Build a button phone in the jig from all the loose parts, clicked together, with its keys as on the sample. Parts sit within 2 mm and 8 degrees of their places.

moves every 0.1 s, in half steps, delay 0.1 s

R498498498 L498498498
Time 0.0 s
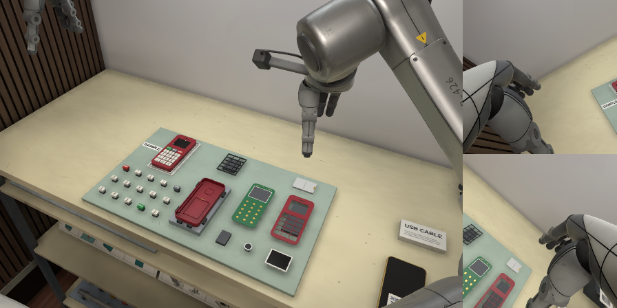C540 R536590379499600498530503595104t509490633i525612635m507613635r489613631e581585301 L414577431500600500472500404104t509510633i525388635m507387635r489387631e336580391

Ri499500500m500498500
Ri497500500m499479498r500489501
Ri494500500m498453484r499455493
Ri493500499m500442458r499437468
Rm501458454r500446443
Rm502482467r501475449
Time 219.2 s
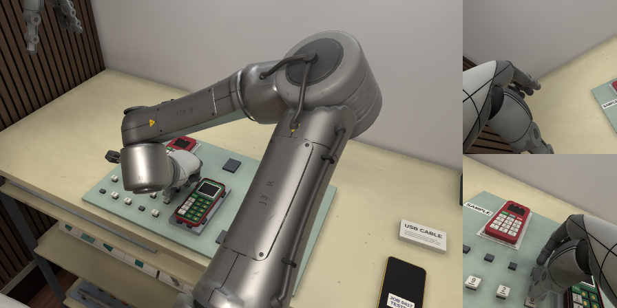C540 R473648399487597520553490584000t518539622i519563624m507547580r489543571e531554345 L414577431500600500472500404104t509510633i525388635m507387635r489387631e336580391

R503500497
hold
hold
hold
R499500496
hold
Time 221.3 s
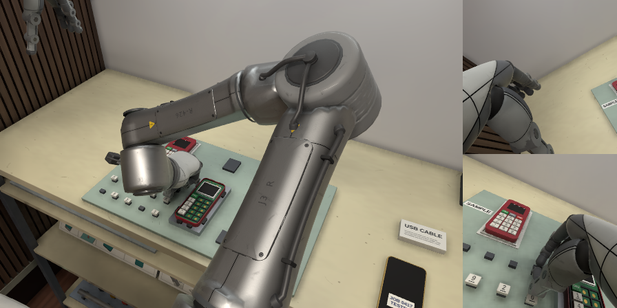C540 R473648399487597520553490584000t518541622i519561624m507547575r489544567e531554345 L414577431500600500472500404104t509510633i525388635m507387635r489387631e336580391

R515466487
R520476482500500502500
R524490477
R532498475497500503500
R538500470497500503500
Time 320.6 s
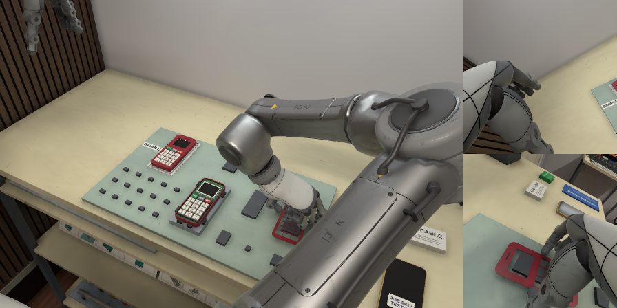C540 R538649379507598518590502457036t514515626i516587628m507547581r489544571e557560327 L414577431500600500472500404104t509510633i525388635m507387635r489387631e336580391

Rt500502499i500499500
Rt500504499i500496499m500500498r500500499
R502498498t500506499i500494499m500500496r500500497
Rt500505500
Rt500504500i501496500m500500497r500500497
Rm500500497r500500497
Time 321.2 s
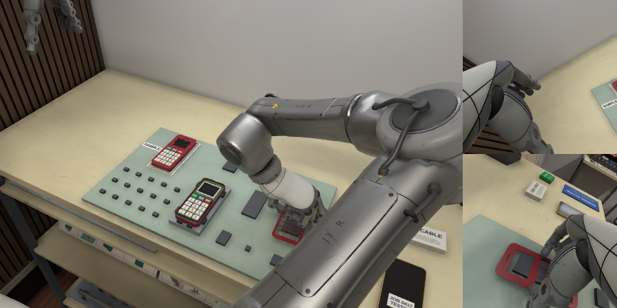C540 R539648379507598518590502457031t514518625i516583627m507548577r489544569e557560327 L414577431500600500472500404104t509510633i525388635m507387635r489387631e336580391

R500502498t500503499m500500497r500500497
Rt500503499i500497499m500500497r500501497
Rt500503499m500500497r500501497
Rt500504499m500500497r500501497
hold
hold
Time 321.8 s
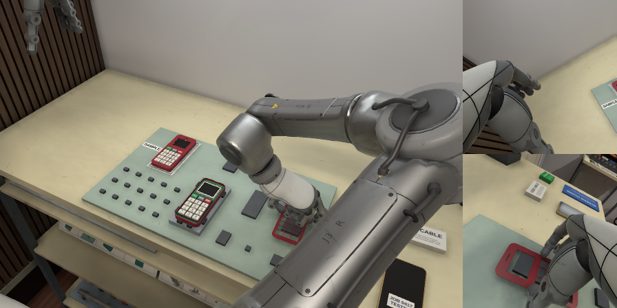C540 R539649379507598518590502457030t514518625i516583626m507548571r489545563e557560327 L414577431500600500472500404104t509510633i525388635m507387635r489387631e336580391

R500498498t500504499m500501499r500501499
R500496498
R501492496
R499490496
hold
hold
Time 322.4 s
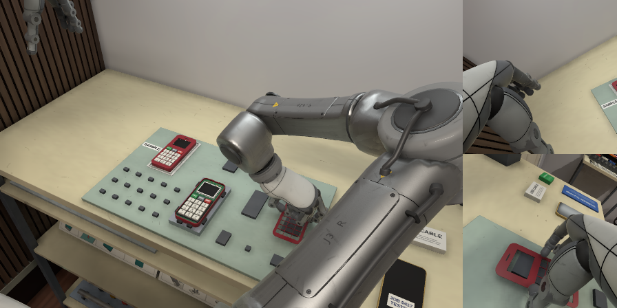C540 R539647379507598518590502457031t514519624i516583626m507549570r489546562e557559326 L414577431500600500472500404104t509510633i525388635m507387635r489387631e336580391

hold
R498490500
R494480501
R485478501e487488505
R481482504
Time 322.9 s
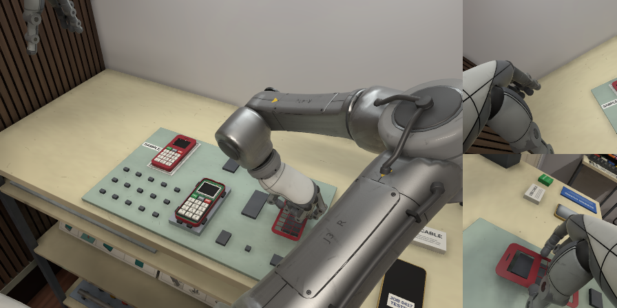C540 R538645379506598518590502457031t514519624i516583626m507549570r489546562e557558326 L414577431500600500472500404104t509510633i525388635m507387635r489387631e336580391

R478484505
R476484505
R472492504
R465498502
R456498504
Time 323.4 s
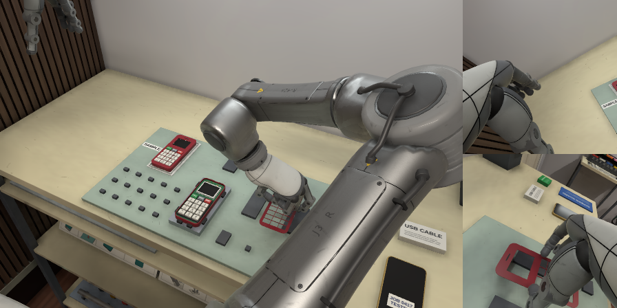C540 R531642381507598518590502457031t514519624i516583626m507549570r489546562e553556329 L414577431500600500472500404104t509510633i525388635m507387635r489387631e336580391

R447496508
R441498509500502498500
R438500511
R432500511e448500541
R428500508
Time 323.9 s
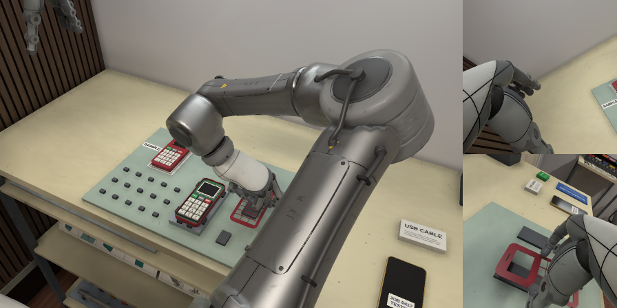C540 R515642384508598518590501456031t514519624i516583626m507549570r489546562e543556338 L414577431500600500472500404104t509510633i525388635m507387635r489387631e336580391

R430500509500502500500
R436500512
R440502511500500500500
R445502508
R451500507500500500500
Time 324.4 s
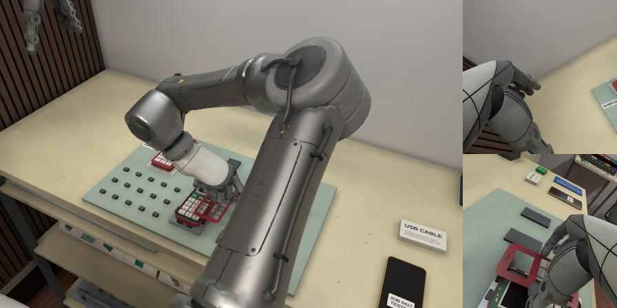C540 R497642387509598518589500455031t514519624i516583626m507549570r489546562e529557348 L414577431500600500472500404104t509510633i525388635m507387635r489387631e336580391

R460496505
R475498502502500500500
R490502500
R495502497
R495502497
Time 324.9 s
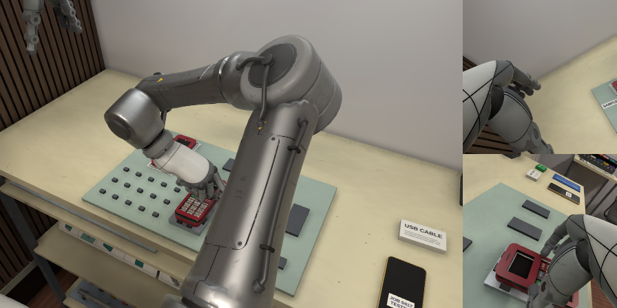C540 R489642389509598518589500455031t514519624i516583626m507549570r489546562e521558352 L414577431500600500472500404104t509510633i525388635m507387635r489387631e336580391

hold
hold
hold
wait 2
R503500495
R504500493
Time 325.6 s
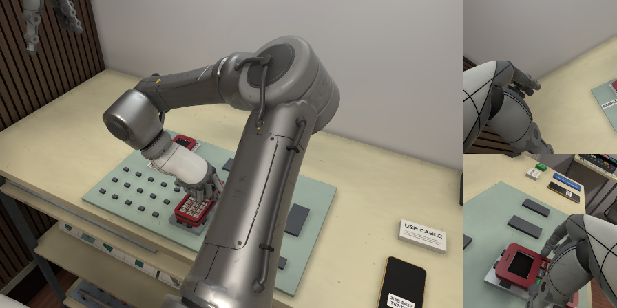C540 R488643389509598518589500455031t514519624i516583626m507549570r489546562e521559352 L414577431500600500472500404104t509510633i525388635m507387635r489387631e336580391

R503502495
R501502496
hold
hold
hold
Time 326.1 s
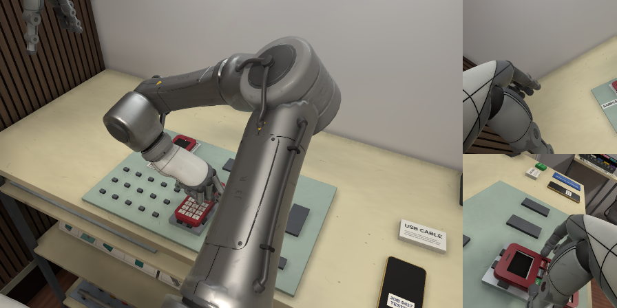C540 R488643388509598518589500455031t514519624i516583626m507549570r489546562e521559352 L414577431500600500472500404104t509510633i525388635m507387635r489387631e336580391

R500500500498500498500
hold
R502500500
hold
hold
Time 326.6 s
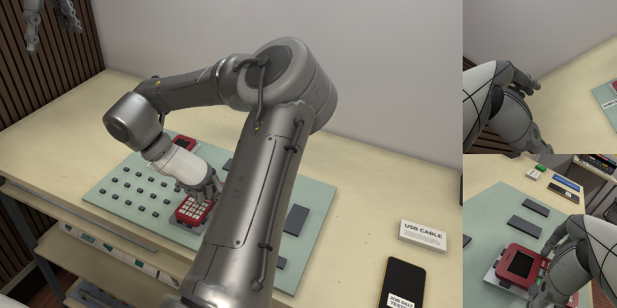C540 R488644389510598517589499455031t514519624i516583626m507549570r489546562e520559353 L414577431500600500472500404104t509510633i525388635m507387635r489387631e336580391

hold
hold
R501500496
hold
R500502498
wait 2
Rt500503500i501496499
Rt500502501i501498500m500499502r500499502
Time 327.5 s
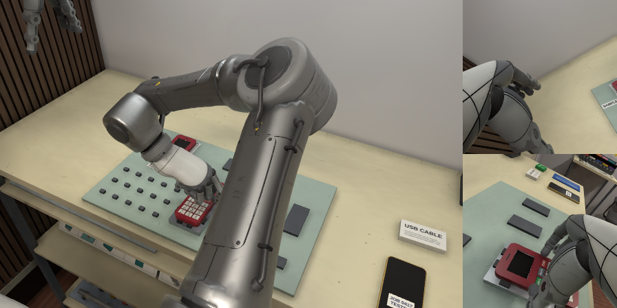C540 R488644389510598518589499455031t514519624i516583626m507549570r489546562e520559353 L414577431500600500472500404104t509510633i525388635m507387635r489387631e336580391

Rt499498502i500501501m500499505r500499505
Rt499497501i499503501m500498508r500500507
R500500498i499504501m500499508r500499506
R500494498t499495501r500499505
R500488498t500498499i500500499r500498503
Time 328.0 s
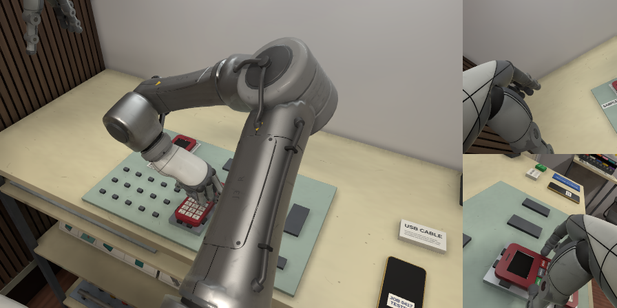C540 R488644389510598518589499455031t514518625i516586627m507546578r489545568e520559353 L414577431500600500472500404104t509510633i525388635m507387635r489387631e336580391

R502488498t501505497i501495496
R504494499502500502500t502507497i501494496
R506498501503500505500t502509498i501492497
R506500501501500504500t501507499i501491499
Ri501495500
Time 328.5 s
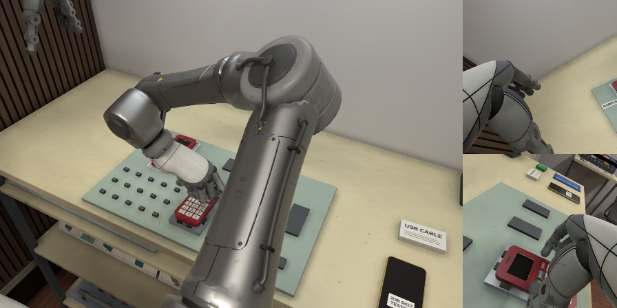C540 R489642389509598518589501455025t515523623i517580624m507547580r489543571e522558352 L414577431500600500472500404104t509510633i525388635m507387635r489387631e336580391

Ri500495500
R501502496t499497500i500495500
R501504496t500504499i502489497m500500498r500501498
Rt500502500i500499500m500501500r501500500
R500500498i499503500
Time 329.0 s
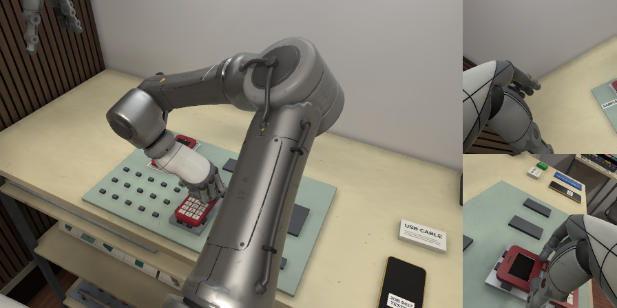C540 R489643389508598518589501455016t516526622i518570623m507547580r489543571e522559352 L414577431500600500472500404104t509510633i525388635m507387635r489387631e336580391

Ri499505502r500500501
Rm500500501
hold
R501502496
R501506496
R501506496
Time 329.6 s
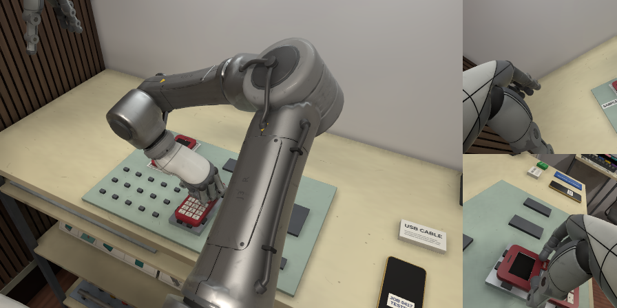C540 R489643389508598518589501455015t516528622i518573624m507547580r489544571e522559352 L414577431500600500472500404104t509510633i525388635m507387635r489387631e336580391

R503504497
R503504497502500502500
R503506497
R502506498i499501500
R500508498
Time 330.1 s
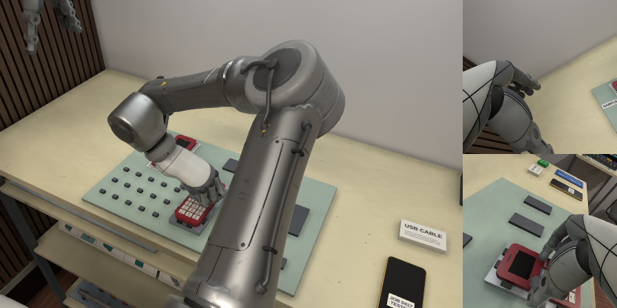C540 R489645389507598519589502455015t516528622i518572623m507547580r489544571e523560352 L414577431500600500472500404104t509510633i525388635m507387635r489387631e336580391

hold
Rt500500501i499502501
hold
hold
R502500498i499502502
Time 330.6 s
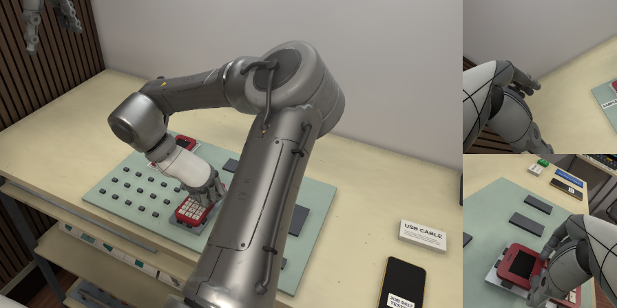C540 R489645389507598519589502455014t516529622i518572623m507547580r489544571e523560352 L414577431500600500472500404104t509510633i525388635m507387635r489387631e336580391

R502494498
R502488498t500499501
R500484498
R498484498i500499500
R500486498i500499499e494490499
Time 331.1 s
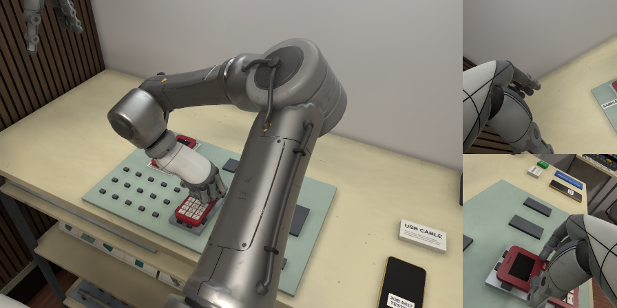C540 R489643389507598519589502455016t516528623i517574625m507547580r489544571e523559352 L414577431500600500472500404104t509510633i525388635m507387635r489387631e336580391

Rt500500499
R501496496
hold
hold
R508472494t500498500i500502500
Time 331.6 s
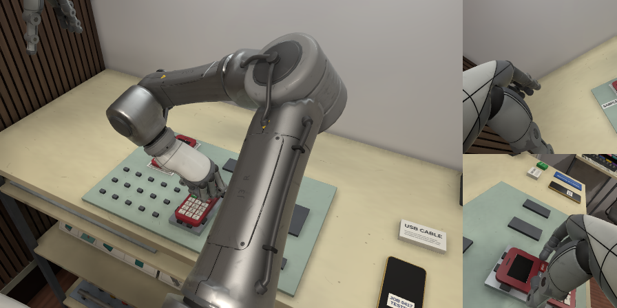C540 R489641389507598519589502455015t516528622i517573624m507547580r489544571e522557351 L414577431500600500472500404104t509510633i525388635m507387635r489387631e336580391

R513450487
R520454482498496500500t499495500i499505500
R526466483498492500500t500498500i500501500
R531470482498488500500t499496501i499504500e519470470
R535468479496486501500t500498501i500501500e515458460
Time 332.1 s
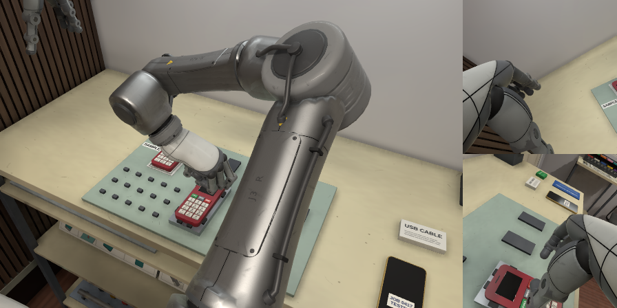C540 R494631386506598518591502459021t515525622i517577624m507547580r489544571e527552345 L414577431500600500472500404104t509510633i525388635m507387635r489387631e336579391

R537462474496484501500t499495500i499505500
R538458470498484502500t500499500i500501500
R542456469496484499500t500496500i500504500
R547456472496482499500t500499500i500501500
R547458472496480501500t499496502i500504502
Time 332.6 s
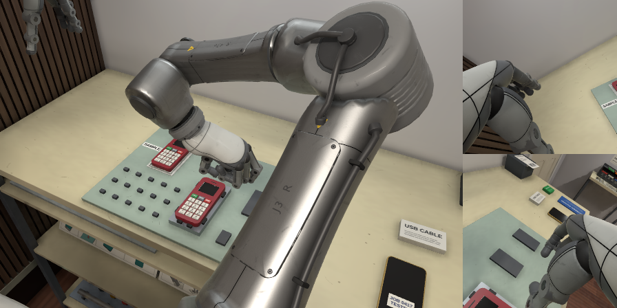C540 R504621379503599515597501474028t515520623i517581624m507547580r489544571e536542332 L414577431500600500472500404104t509510633i525388635m507387635r489387631e336580391

R547460472496480501500t500499500i500501499
R546458469496482501500t499496503i500503503e540486439
R544454469496482499500i500502502
R542454469496482499500t499495504i500505506
R541456472496484499500t499496503i500501501
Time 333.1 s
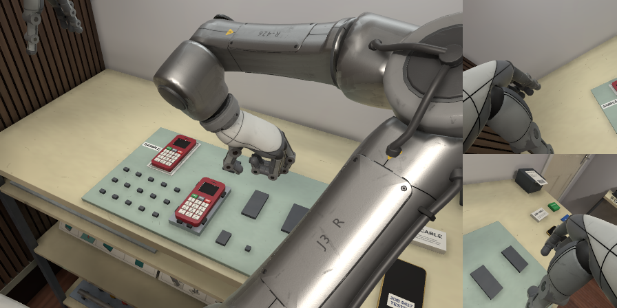C540 R517609372499599512600502493034t514516626i516586627m507547580r489544571e549538315 L414577431500600500472500404104t509510633i525388635m507387635r489387631e336580391

R541462474496484499500t499495503i500504503
R538466476496486501500t500498501i500501500
R532472478498488502500t499497503i500504504
R525476481498490500500t499497505i500506506
R513484487t498492504i500509505
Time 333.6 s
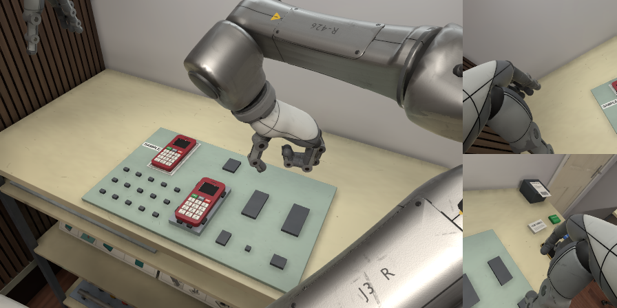C540 R527600366497600509600503506042t512511630i516591632m507547580r489544571e558539299 L414577431500600500472500404104t509510633i525388635m507387635r489387631e336580391

Rt498491502i500510502
Rt498489500i500510500
Rt498490501i500510500
Rt498490500i500510499
Rt499493499
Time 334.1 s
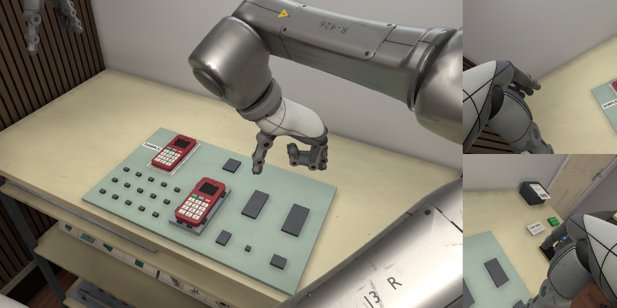C540 R528599365497600508600502507066t509495634i516608635m507547580r489544571e559539296 L414577431500600500472500404104t509510633i525388635m507387635r489387631e336580391

hold
hold
hold
hold
hold
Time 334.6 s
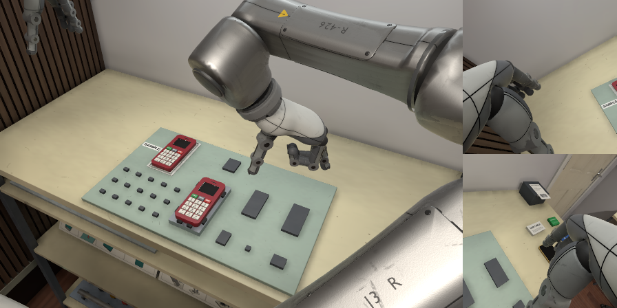C540 R528599365497600508600502507073t509490633i516612634m507547580r489544571e559539297 L414577431500600500472500404104t509510633i525388635m507387635r489387631e336580391

hold
hold
hold
hold
hold
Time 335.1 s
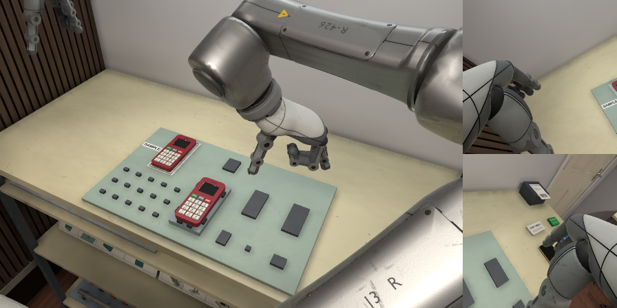C540 R528599365497600508600502507073t509490633i516612634m507547580r489544571e559539297 L414577431500600500472500404104t509510633i525388635m507387635r489387631e336580391

done
